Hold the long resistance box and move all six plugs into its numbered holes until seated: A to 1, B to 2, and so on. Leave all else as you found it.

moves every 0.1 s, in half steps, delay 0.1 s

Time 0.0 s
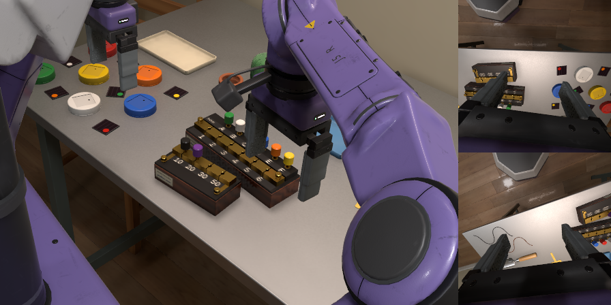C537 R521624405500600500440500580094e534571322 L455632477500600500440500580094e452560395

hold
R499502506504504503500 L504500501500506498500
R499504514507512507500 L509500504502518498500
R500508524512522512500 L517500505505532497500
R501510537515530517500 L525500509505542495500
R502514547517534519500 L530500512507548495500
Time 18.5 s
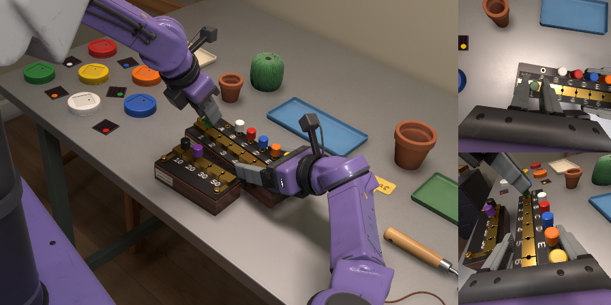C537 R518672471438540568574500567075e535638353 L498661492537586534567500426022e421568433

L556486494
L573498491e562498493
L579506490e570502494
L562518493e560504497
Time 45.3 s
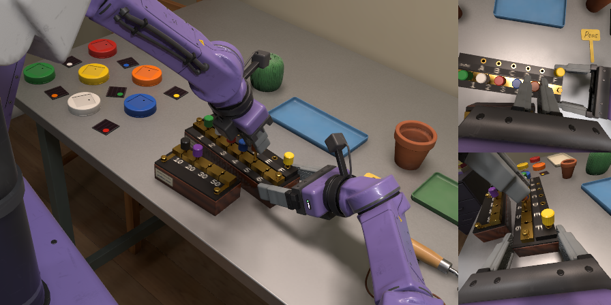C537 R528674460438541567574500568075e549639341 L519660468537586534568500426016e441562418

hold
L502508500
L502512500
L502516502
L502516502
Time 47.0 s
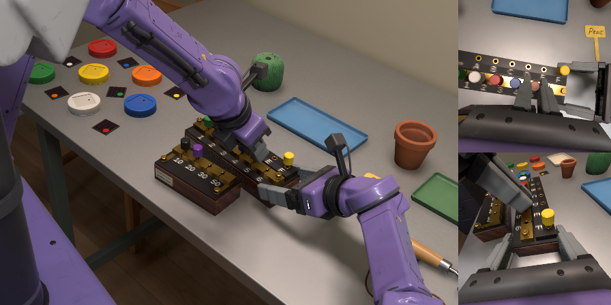C537 R528674460438541567574500568075e548639342 L519665468538586535568500426016e445563417

L502496502
hold
hold
hold
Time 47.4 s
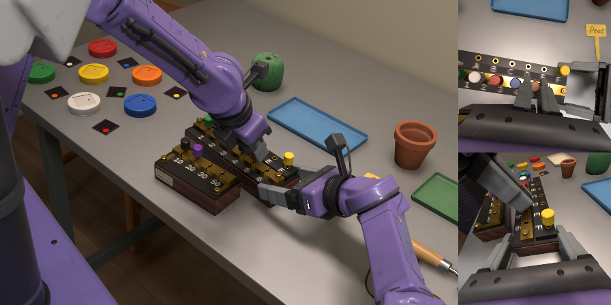C537 R528674460438541567574500568075e549639341 L519665468537587534568500426016e444563418

L502498502
L502502502500500498510
L502502502500500498506
hold
hold
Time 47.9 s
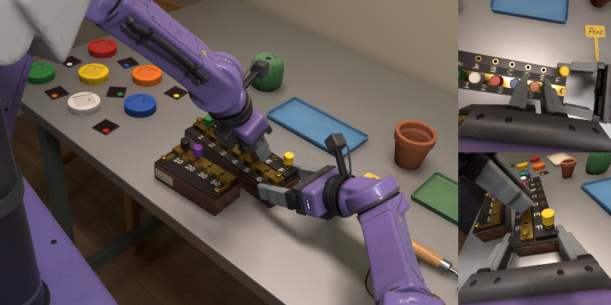C537 R528674460438541567574500568075e549639341 L519665468537586534568500426026e444563418

L500502502
L500490500
R500514500 L500474500
L504464501
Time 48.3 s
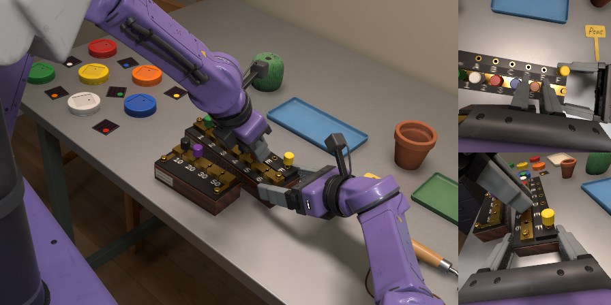C537 R528674460438541567574500568075e549639341 L519665468537586534568500426022e443563418

L512464500
L533474496
L554482492
L571494489e550514491
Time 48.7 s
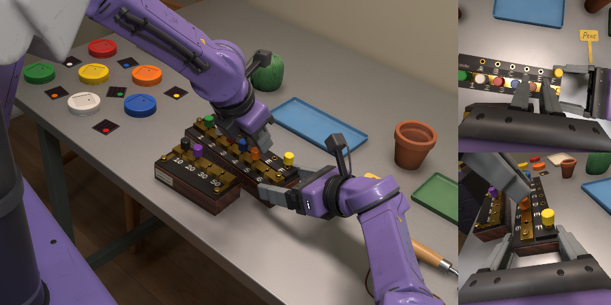C537 R528674460438541567574500568075e549639341 L521659468537586534568500426022e441562418

L575504487e559518490
L559516490e552518493
L540524493500500500500
L519530497
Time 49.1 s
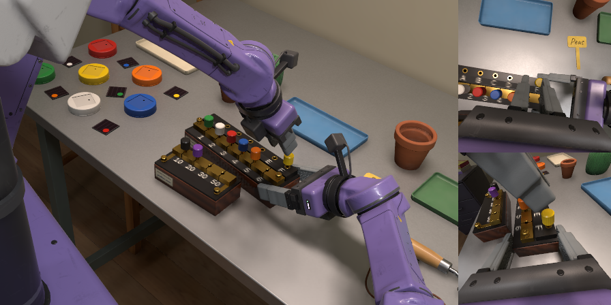C537 R528674460438541567574500568075e549639341 L532659466537587534568500426022e449564417

L508532501
L504530503
L502524502
L502516502
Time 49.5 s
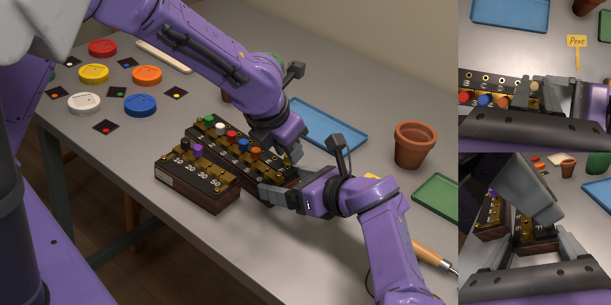C537 R528674460438541567574500568075e549639341 L534663465537586534568500426022e453566417

hold
hold
L502502500500500500478
hold
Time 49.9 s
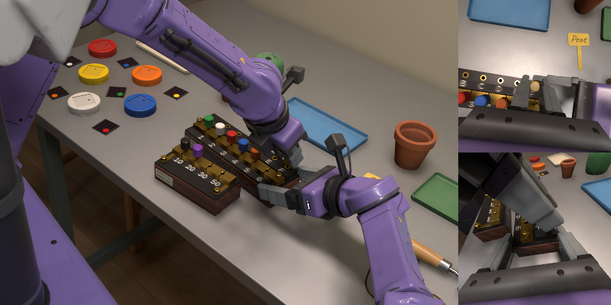C537 R528674460438541567574500568075e549639341 L534665465537586534568500426022e454567417

hold
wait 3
L500494502
L500486502
L500478502
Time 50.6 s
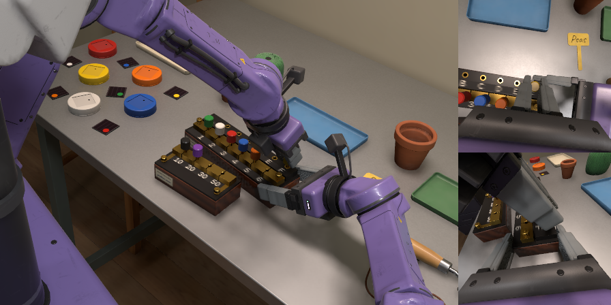C537 R528674460438541567574500568075e549639341 L534665465537586534568500427016e454567417

L500470502
L500466502
L496470499
L481488492
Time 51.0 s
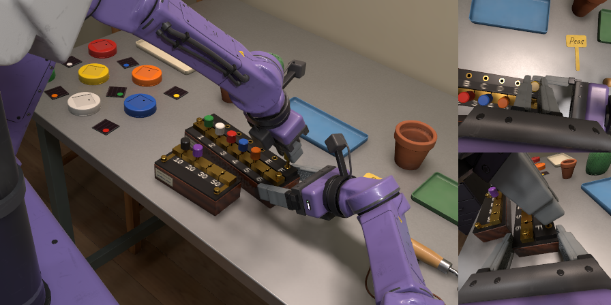C537 R528674460438541567574500568075e549639341 L534661465537586534568500426016e452566417

L464498487
L450506485
L448510484
L463512489
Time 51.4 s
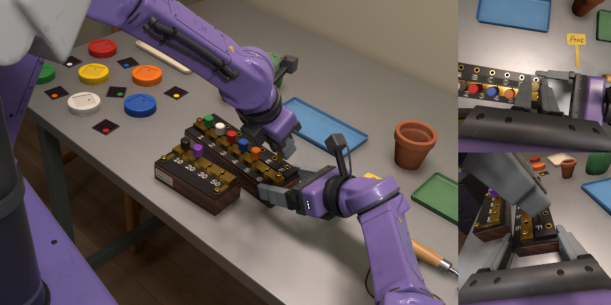C537 R528674460438541567574500568075e549639341 L529660464537586534568500426016e448563415

hold
hold
hold
hold
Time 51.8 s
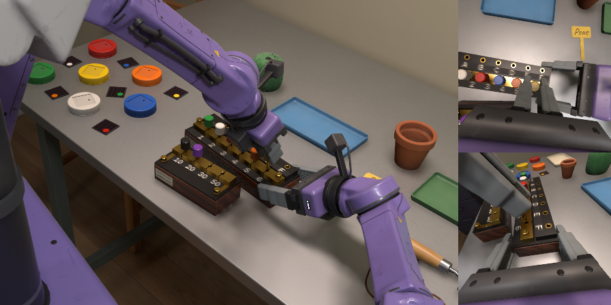C537 R528674460438541567574500568075e549639341 L525661462537586534568500426016e446562414

L502506502
L502510502
L502512502
L502514502
hold
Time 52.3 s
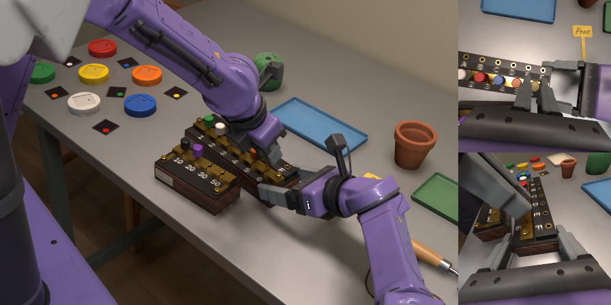C537 R528674460438541567574500568075e549639341 L525662462537586534568500426016e446562414

hold
hold
L500516502
L500526502
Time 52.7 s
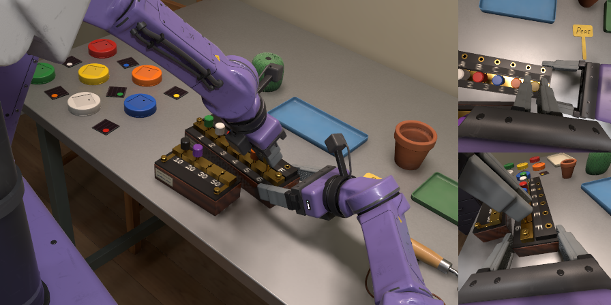C537 R528674460438541567574500568075e549639341 L525663462537586534568500426016e447562414

L500534502
L502536502
L500534502
L500526502
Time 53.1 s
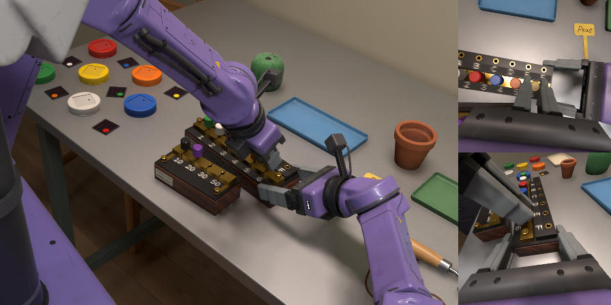C537 R528674460438541567574500568075e549639341 L525665462538586535568500427016e449563413

L500510502
L500500502
L500496502
hold
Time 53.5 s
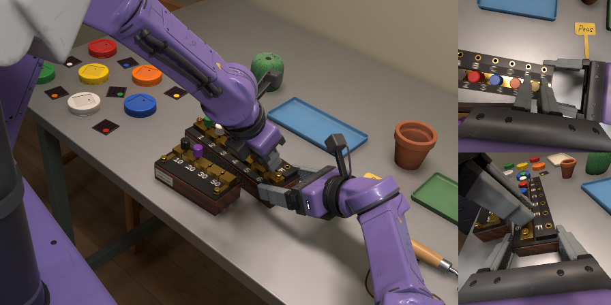C537 R528674460439541567574500567075e549639341 L525666462537586534568500427016e449563413

hold
hold
hold
R502510502 L500500502500500500510
R502506502498500498513 L500504502500500500506
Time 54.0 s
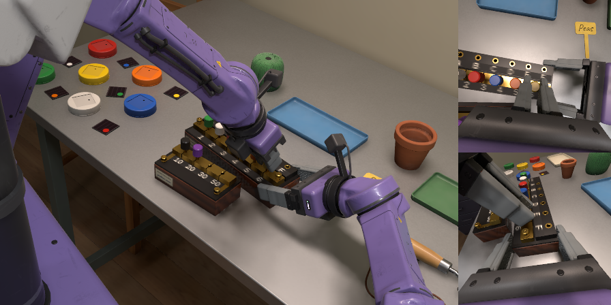C537 R528674460438541567574500568075e549639341 L525665462537587534568500426016e448563414

R502504502
L500506500
hold
R499496496 L500498498
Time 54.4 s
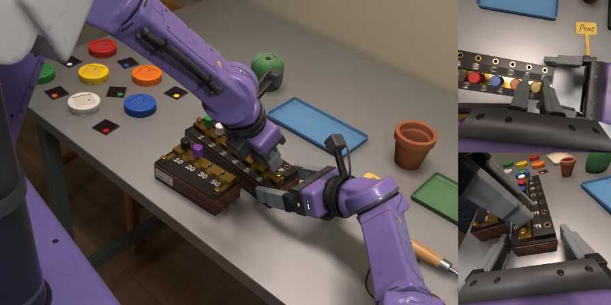C537 R529675460439542567574500567088e549639341 L525666463537587534568500426022e448563414

R503486492 L500482498
R513470486 L500462500
R520448477 L498434500
R524428468e537454464 L494410497
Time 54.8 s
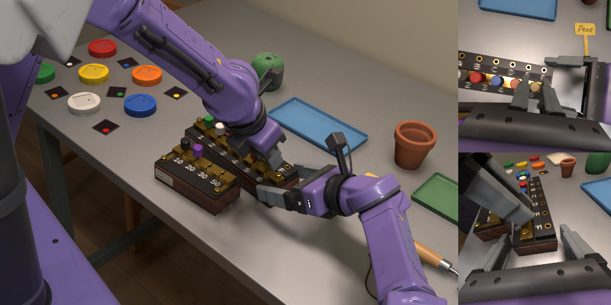C537 R529673459439542567574500567088e550638340 L525664462537587534568500426022e447562414

R524410456 L481390492
R521402449 L466388484500500502540e405478495
R515416450 L455412478498500502540e378506555
R508436455 L453436479500500500540e371534596
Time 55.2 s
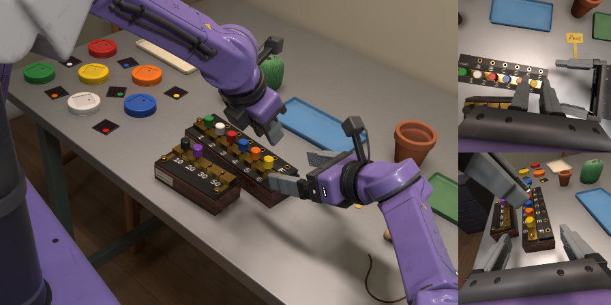C537 R533660453439542567574500567088e557630333 L522648461537587534568500426034e435558414

R503454462 L456458486500500500532e380554612
R502462468 L457466492e399564599
R500468465 L459472489e416566584
R498472465 L462476485502498498500e431562567
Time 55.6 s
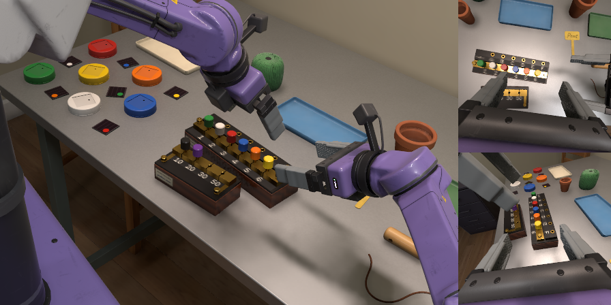C537 R534652447439542567574500567088e561624326 L516640458537587533567500426094e416565428

R497482473 L472486489e455544545
L485494495
hold
hold
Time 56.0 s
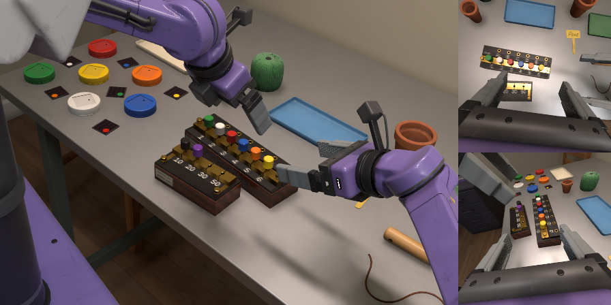C537 R534647442439542567574500567088e563622321 L510636456537586534568500427094e407572437

hold
hold
hold
hold
L498500498
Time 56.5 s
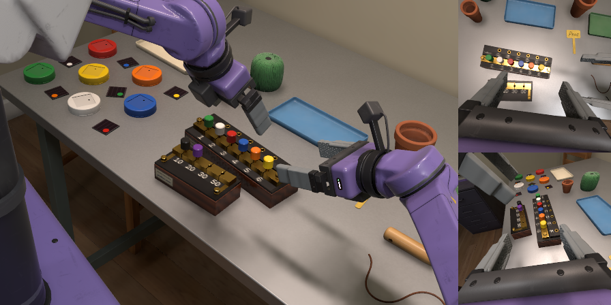C537 R534647442439542567574500568088e563622321 L510636456537586534568500427094e407573437

hold
hold
hold
hold
hold
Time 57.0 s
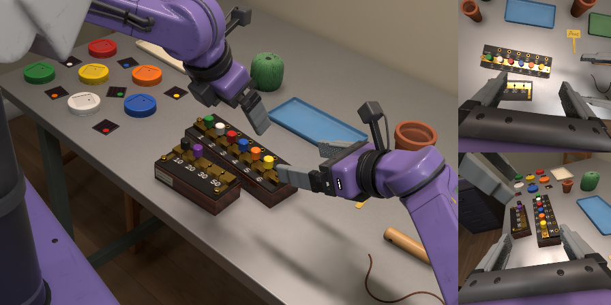C537 R534647442439542567574500568088e563622321 L510636456537586534568500427094e407573437

hold
hold
hold
hold
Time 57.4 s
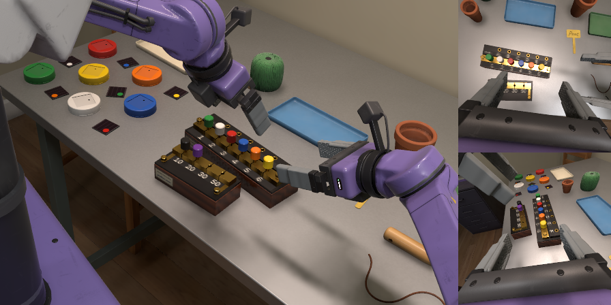C537 R534647442439542567574500568088e563622321 L510636456537586534568500427094e407573437

hold
hold
hold
hold
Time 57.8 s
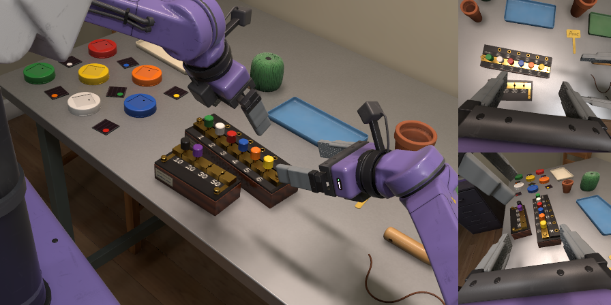C537 R534647442439542567574500568088e563622321 L510636456537586534568500427094e407573437

done
